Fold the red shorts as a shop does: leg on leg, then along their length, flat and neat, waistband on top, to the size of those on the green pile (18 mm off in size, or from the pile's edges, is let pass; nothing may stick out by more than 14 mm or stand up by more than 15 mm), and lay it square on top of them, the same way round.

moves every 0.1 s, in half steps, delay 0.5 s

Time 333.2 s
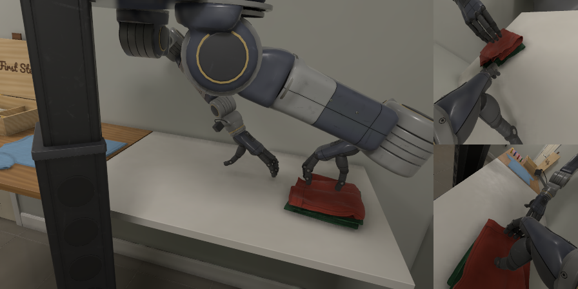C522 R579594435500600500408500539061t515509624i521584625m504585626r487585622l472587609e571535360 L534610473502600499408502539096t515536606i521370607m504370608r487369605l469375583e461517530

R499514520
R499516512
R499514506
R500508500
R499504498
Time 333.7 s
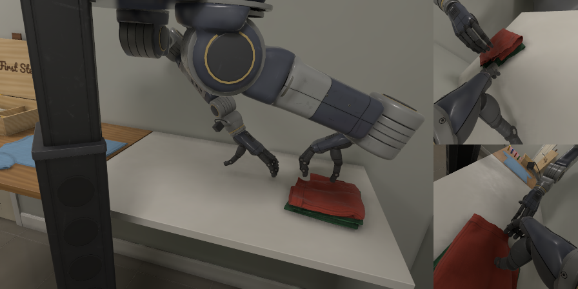C522 R580595447500600500408500539061t515509624i521584625m504585626r487585622l472587609e570533372 L534610473502600499408502539096t515536606i521370607m504370608r487369605l469375583e461517530

hold
hold
R497506497499500498500
R495516497
R495520497499498496500e499500504
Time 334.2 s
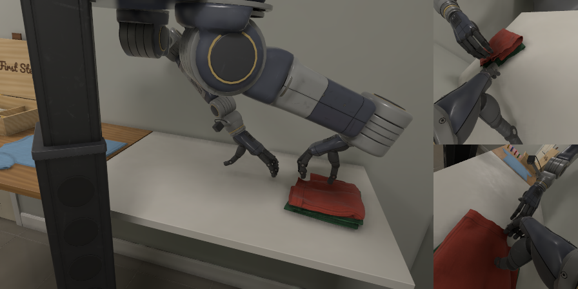C522 R580598449500600500408500539061t515509625i521584625m504585626r487585622l472587609e569534377 L534610473502600499408502539096t515536606i521370607m504370608r487369605l469375583e461517530

R497520495499498496500
R499520496499500496500
R497520497499500496500
R499516498
R499512498m500500499
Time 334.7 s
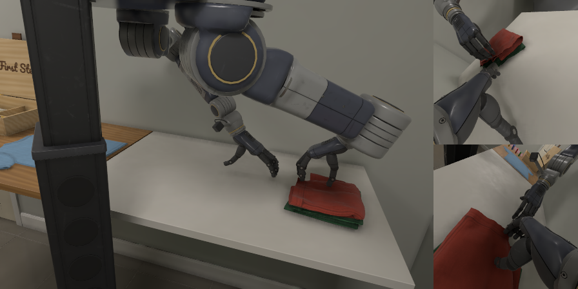C522 R580601449501600499408502539061t515509625i521584625m504585626r487585622l472587609e569535377 L534610473502600499408502539096t515536606i521370607m504370608r487369605l469375583e461517530

R499508498
Rt500501500
hold
Ri500500501
Rm500499501
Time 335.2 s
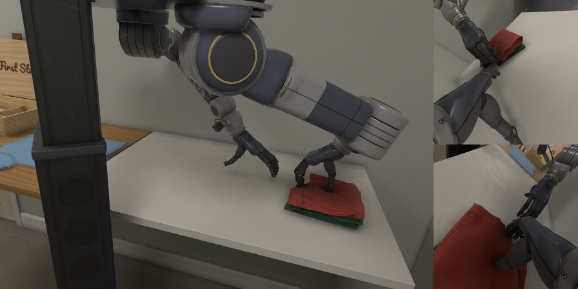C522 R580606449505600499408505538061t515509624i521585625m504585626r487585622l472587609e568536378 L534610473502600499408502539096t515536606i521370607m504370608r487369605l469375583e461517530

R499504498
hold
R499506496
hold
hold
hold
R500506498i500500499
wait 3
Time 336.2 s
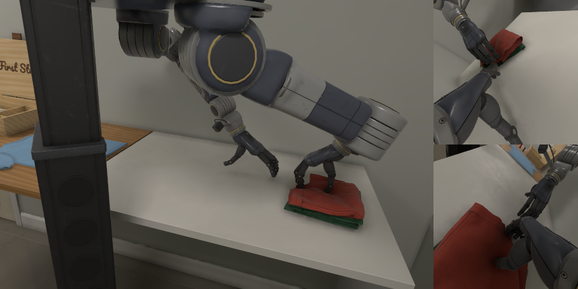C522 R580606449505600499408505538060t515509624i521584626m504584625r487585622l472587609e568537378 L534610473502600499408502539096t515536606i521370607m504370608r487369605l469375583e461517530

hold
R499490498
R499480496m500500499
R503472497
R505462497
R505452497498500500500m500500501
R507450496
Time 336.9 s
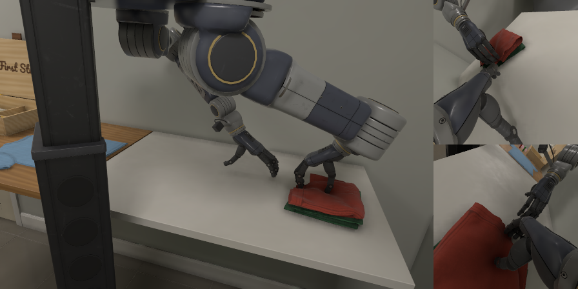C522 R580607449505600499408505538060t515509624i521584625m504584625r487585622l472587609e568537378 L534610473502600499408502539096t515536606i521370607m504370608r487369605l469375583e461517530

R514448495
R520446495e508468502
R524444494e507464504
R527444492e506468510
R529448493e504470515
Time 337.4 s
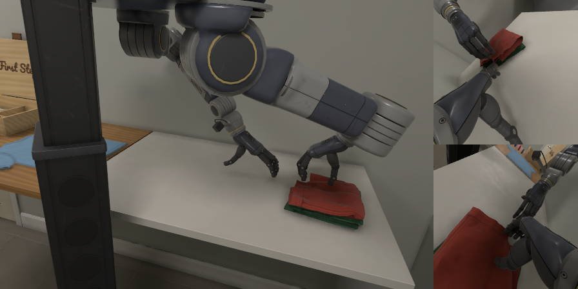C522 R581598449505600498408505539060t515510624i521584625m504584625r487585622l472587609e570534377 L534610473502600499408502539096t515536606i521370607m504370608r487369605l469375583e461517530

R531452493500502500500
R533456492
R533462490
R533468492
R533474492
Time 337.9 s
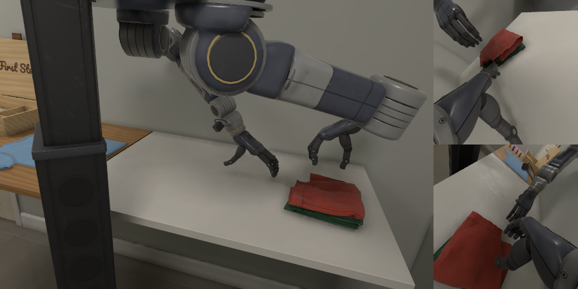C522 R587584447505600498408505538060t515510624i521584625m504584626r487585622l472587609e572526377 L534610473502600499408502539096t515536606i521370607m504370608r487369605l469375583e461517530

R527480492
R523484491
R512490495
hold
hold
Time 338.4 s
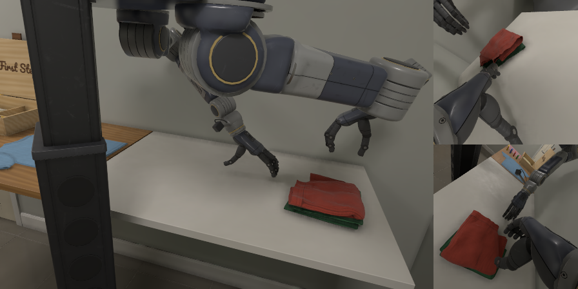C522 R596573446505600498408505539060t515510624i521584625m504584626r487585622l472587609e572519381 L534610473502600499408502539096t515536606i521370607m504370608r487369605l469375583e461517530

hold
hold
R499500496
R497500495
R497500495
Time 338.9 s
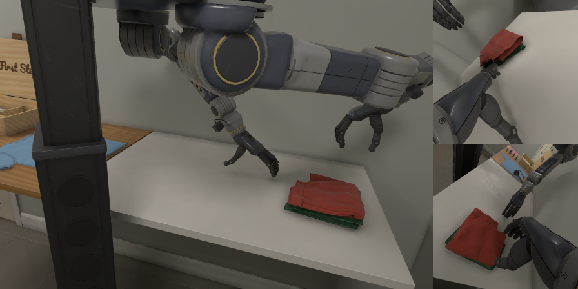C522 R602569445505600498408505539060t515510624i521584625m504584626r487585622l472587609e571515386 L534610473502600499408502539096t515536606i521370607m504370608r487369605l469375583e461517530

hold
hold
hold
Le496504501
Le482526498
Le470538497
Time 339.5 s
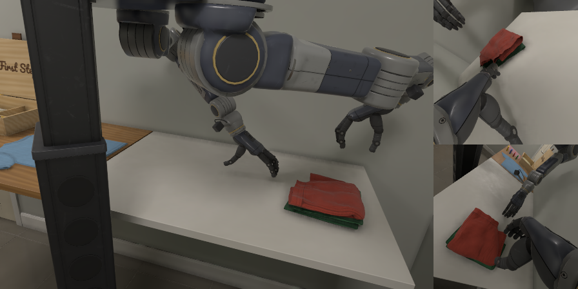C522 R602570444505600498408506539060t515510624i521584625m504584626r487585622l472587609e571516386 L534610473502600499408502539096t515536606i521370607m504370608r487369605l469375583e461517530

Le465546493
Le461550491
Le461558484
Le460562478
Le460566472
L500494500e469556474
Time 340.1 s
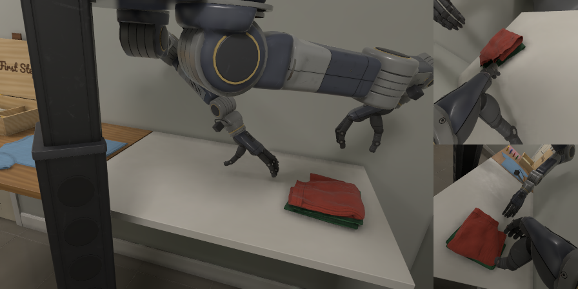C522 R602570444505600498408505539060t515510624i521584625m504584626r487585622l472587609e571515386 L534610473502600499408502539096t515536606i521370607m504370608r487369605l469375583e457522530

L502480500e488522489
R497498497 L505468503
L509462504
L513458505
L517454506501500502500
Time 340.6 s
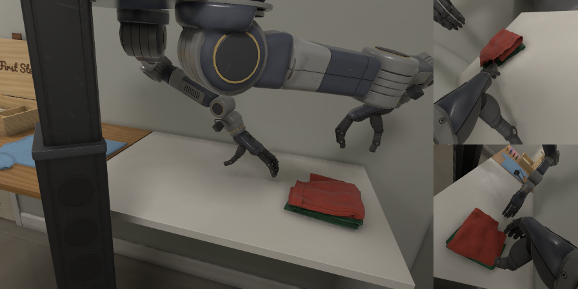C522 R602570444505600498408505539060t515510624i521584625m504584626r487585622l472587609e571515386 L534610473502600499408502539096t515536606i521370607m504370608r487369605l469375583e445538524

L523454508
L529456509
L531460509500498500500
L533462508
L535468508
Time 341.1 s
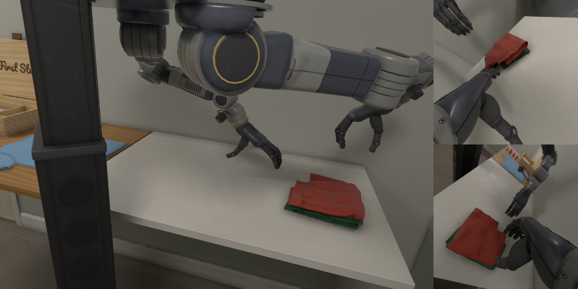C522 R602570444505600498408505539060t515510624i521584625m504584626r487585622l472587609e571516386 L536602475502600499408502539096t515536606i521370607m504370608r487369605l469375583e445538525

L535474507502500500500
L532478504
L530482503e534482502
L526488502500500500500e529488501
L522492501
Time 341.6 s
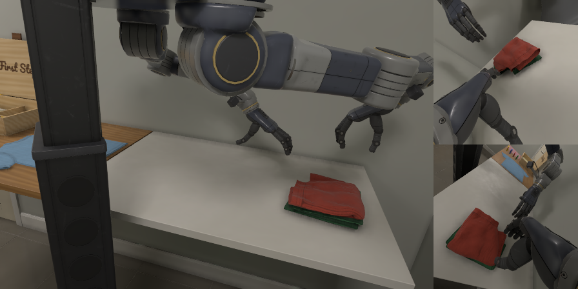C522 R602570444505600498408506539060t515510624i521584625m504584626r487585622l472587609e571516386 L544591477501600499408501539096t515536606i521370607m504370608r487369605l469375583e452531527

L516496500
hold
L500498498
hold
hold
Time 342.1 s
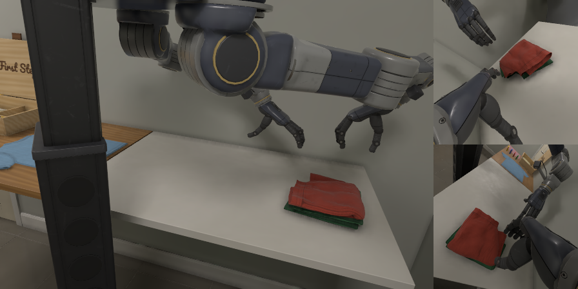C522 R602570444505600498408505539060t515510624i521584625m504584626r487585622l472587609e571516386 L553586479500600500408500539096t515536606i521370607m504370608r487369605l469375583e461527528

L487504487
L476510473
L470514464
L467518459
L465522459e493516496
L467524457
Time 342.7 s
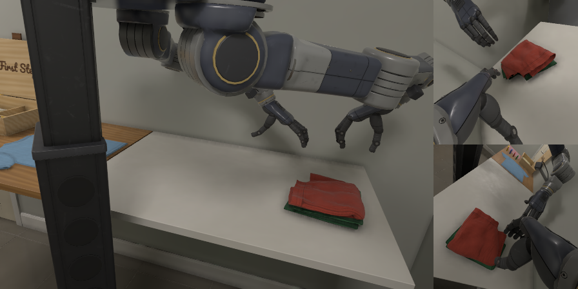C522 R602570444505600498408506539060t515510624i521584625m504584626r487585622l472587609e571516386 L555585479500600500408500539096t515536606i521370607m504370608r487369605l469375583e463527528

L469528458
L471530458
L474532461500500498500
L477536466
L482538471
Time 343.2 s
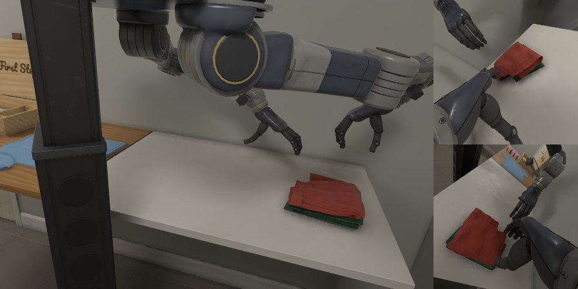C522 R602570444505600498408505539060t515510624i521584625m504584626r487585622l472587609e571516386 L547590470500600500408500539096t515536606i521370607m504370608r487369605l469375583e460531527

L486536474
L491536479
L494536484
L497534489
L498530491
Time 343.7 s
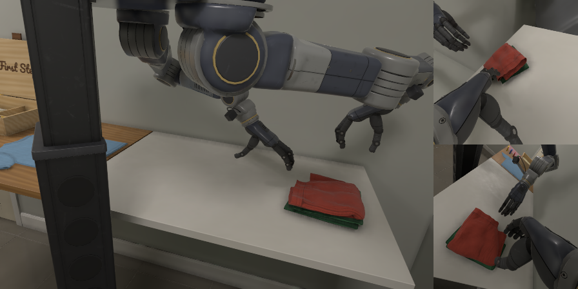C522 R602570444505600498408505539060t515510624i521584625m504584626r487585622l472587609e571516386 L540598460501600500408501539096t515536606i521370607m504370608r487369604l469375583e458541523

L499526494
L501522496
L503518497
L505516495
L505510495
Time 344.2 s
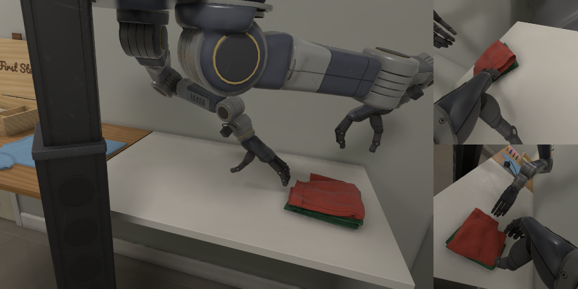C522 R602570444505600498408505539060t515510624i521584625m504584626r487585622l472587609e571516386 L538608455501600500408501539096t515536606i521370607m504370608r487369604l469375583e457549519

L507504496499500498500
L507500496
L507498496500500500500
L505498495
L505498495
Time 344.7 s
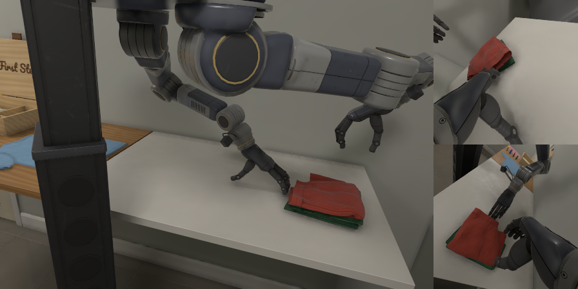C522 R602570444505600498408505539060t515510624i521584625m504584626r487585622l472587609e571516386 L539614454501600500408501539096t515536606i521370607m504370608r487369604l469375583e457552517

L507498496
hold
L501500496
hold
hold
